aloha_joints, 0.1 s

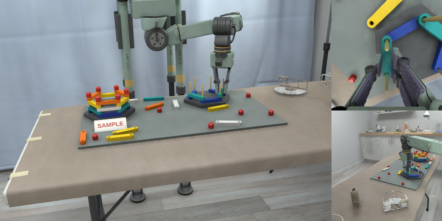R joints -87 98 82 117 79 94 -1, 605 197 66, 0 0 -100, -50 -86 0, 17. Torso joints 550. Base. Camera 1828 -242 470, -92 16 -36, 18 98 -4
[-1.515, 1.708, 1.428, 2.042, 1.380, 1.636, -0.015, 0.14, 0.550, 0.000, 0.000, 0.000]

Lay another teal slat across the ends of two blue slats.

[-1.518, 1.704, 1.433, 2.050, 1.392, 1.628, -0.018, 0.28, 0.550, 0.000, 0.000, 0.000]
